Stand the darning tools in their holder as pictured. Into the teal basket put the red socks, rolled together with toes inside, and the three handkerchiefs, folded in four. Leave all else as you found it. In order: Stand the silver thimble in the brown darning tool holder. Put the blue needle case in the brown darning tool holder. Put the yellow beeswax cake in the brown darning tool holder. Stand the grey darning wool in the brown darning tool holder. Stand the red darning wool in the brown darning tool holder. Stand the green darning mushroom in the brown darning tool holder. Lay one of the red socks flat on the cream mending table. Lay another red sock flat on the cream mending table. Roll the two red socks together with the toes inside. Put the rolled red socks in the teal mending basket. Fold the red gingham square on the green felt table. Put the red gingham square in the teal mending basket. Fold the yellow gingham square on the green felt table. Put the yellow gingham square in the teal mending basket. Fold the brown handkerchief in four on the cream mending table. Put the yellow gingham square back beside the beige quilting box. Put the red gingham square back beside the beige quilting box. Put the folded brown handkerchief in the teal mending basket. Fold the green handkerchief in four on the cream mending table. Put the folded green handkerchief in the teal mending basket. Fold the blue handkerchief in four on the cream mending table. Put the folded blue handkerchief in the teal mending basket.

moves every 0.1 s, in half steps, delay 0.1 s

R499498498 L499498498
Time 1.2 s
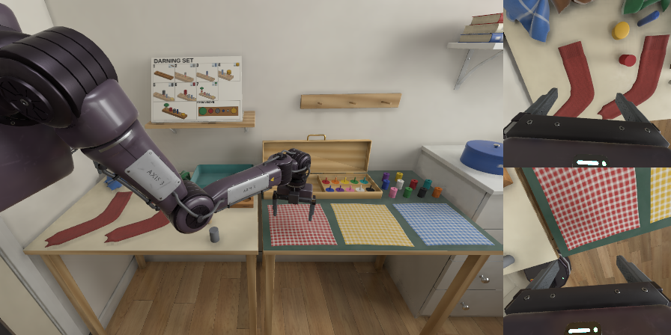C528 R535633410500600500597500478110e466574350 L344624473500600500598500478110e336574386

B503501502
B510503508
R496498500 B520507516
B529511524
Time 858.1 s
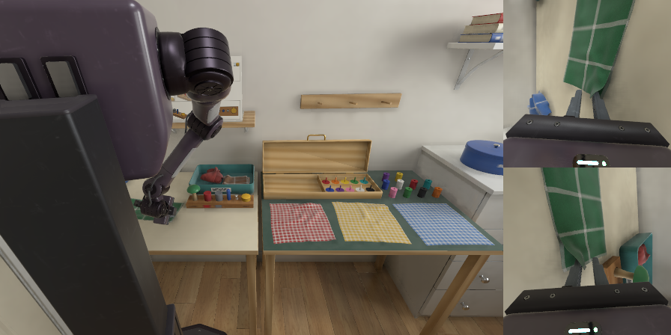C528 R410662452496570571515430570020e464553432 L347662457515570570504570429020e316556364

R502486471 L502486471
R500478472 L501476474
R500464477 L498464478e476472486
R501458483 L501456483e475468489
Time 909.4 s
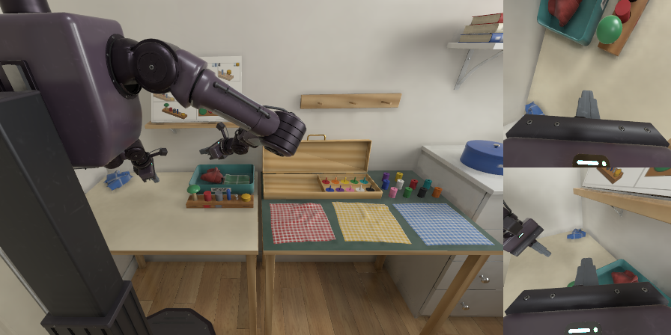C528 R444602482417534544544493589000e519546383 L396628465503589545533542415000e312574403

hold
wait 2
R495498499
hold
hold
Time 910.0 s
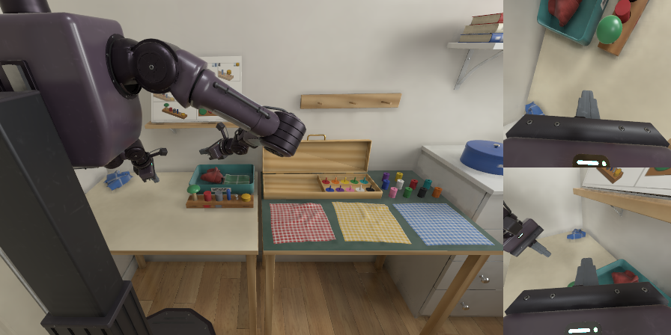C528 R443602483417534544545493589000e519546383 L396628465503589545533542415000e312574403

R499498498
hold
L490498503500502500500
L477498516498504504500
L462500527496506505514
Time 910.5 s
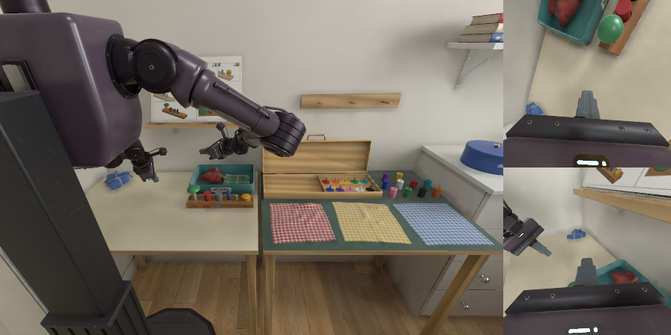C528 R443602483417534544545493589000e519546383 L394628466503589545532542415000e312574403

L455500534494508506507
L448500538495510508509
L442500543493510509500
L437502547493510509511
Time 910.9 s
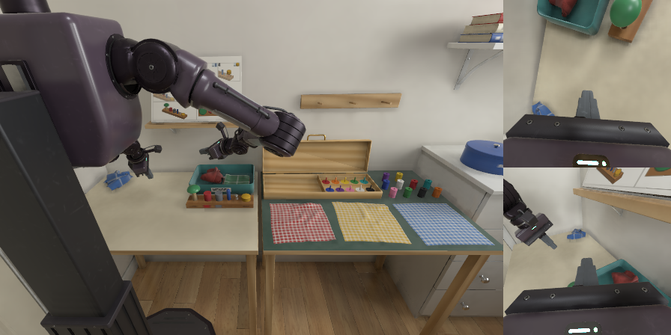C528 R443602483417534544545493589000e519546383 L384628475501591541524539411003e314577394

L432504547493510509500
L429504549493512511504
L426506551493512511500
L424508552493512511504
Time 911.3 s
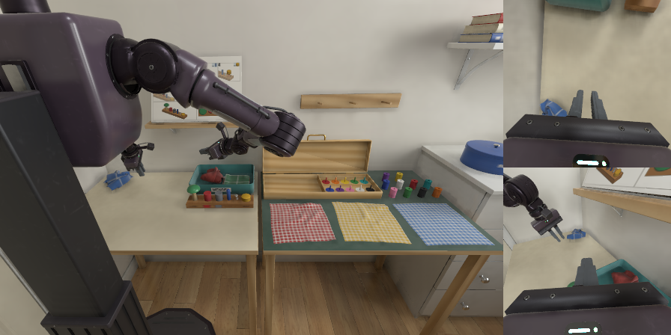C528 R443602483417534544545493589000e519546383 L370629485497594535514535407014e322580390

L421510551492512510500
L421512551492512510504
L422514548493512511500
L422516546493512511503
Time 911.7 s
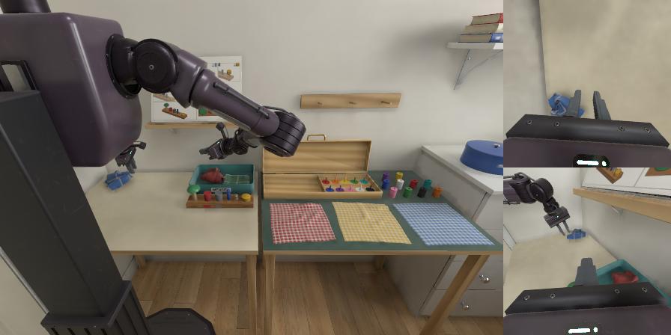C528 R443602483417534544545493589000e519546383 L353632497493595529502530405022e327581395

L423518543493512511500
L427518538492512510503
L430520534493512509500
L435522531493510509503
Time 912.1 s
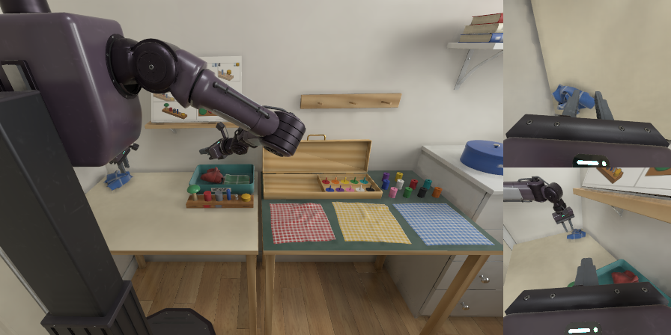C528 R443602483417534544545493589000e519546383 L337637507488596524491523403028e325578406

L440522528495508508500
L446520523495508508500
L453518519495508508500
L466512513499506505500
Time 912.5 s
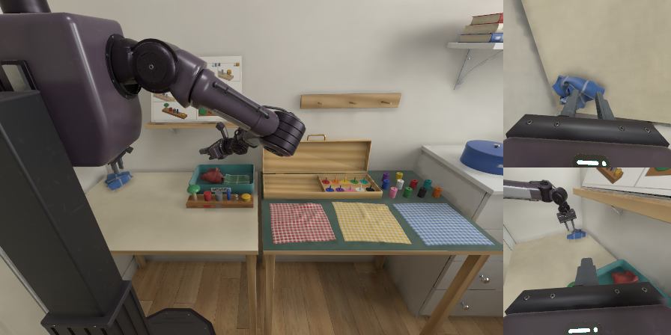C528 R443602483417534544545493589000e519546383 L324642513484596521483518403031e320574414

L484504505
L495500499500500500505
hold
hold
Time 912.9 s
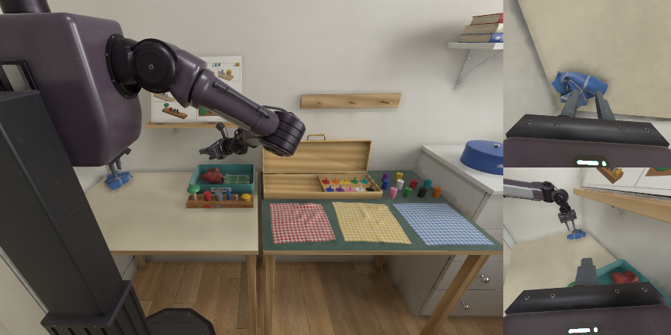C528 R443602483417534544545493589000e519546383 L321643515482596520481517403031e319572417

hold
L501498497500500500496
hold
hold
L498500497500500500507
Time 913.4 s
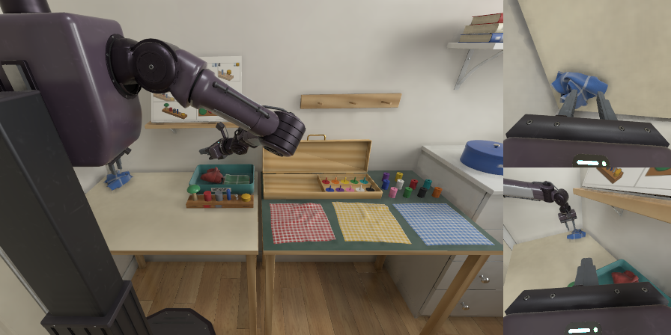C528 R443602483417534544545493589000e519546383 L321643514482596520481517403036e319572417

hold
hold
hold
R498502497 L499502498e505506501
R498514497e498520504 L499514498e505518501
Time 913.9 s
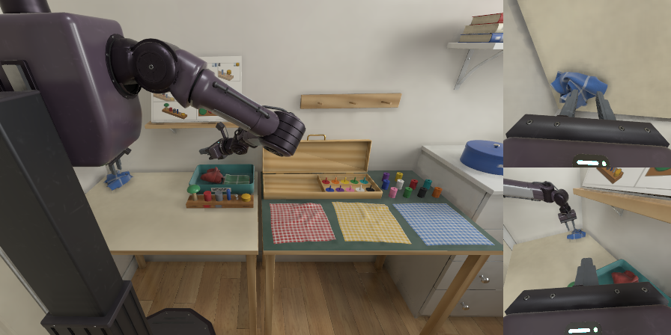C528 R443602483417534544545493589000e519546383 L321643514482596520481517403033e319572417

R501528497e498534504 L501528497e502530503
R499536498e498540504 L499536498e500536504
R499530498e500534504 L499530498e500532504
R499516498e499520503 L499516498e502518503
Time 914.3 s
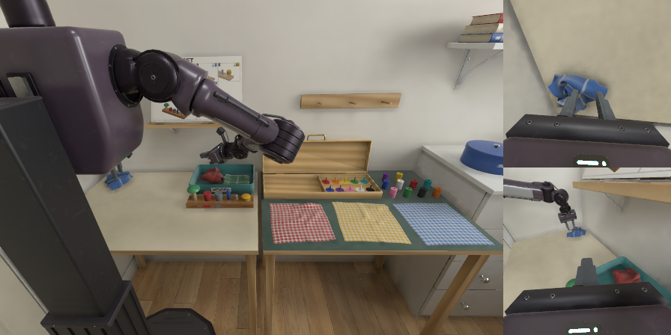C528 R443608482417534544545493589000e519552383 L321649514482596520481517403033e319578417

hold
hold
hold
hold
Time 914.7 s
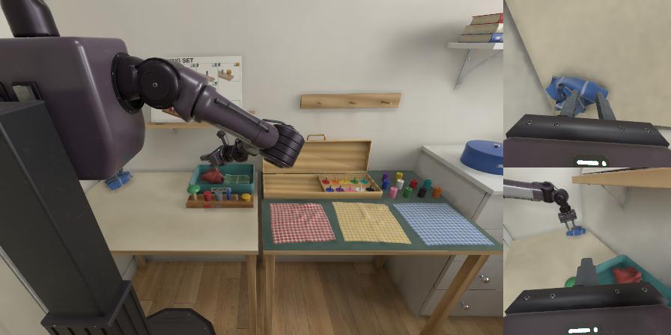C528 R443610483417534544545493589000e519554383 L321651514482596520481517403033e319580417

R499498498 L494508506498500501500
L490516511496500500500
L488524512494498501500
L490532511494498501500
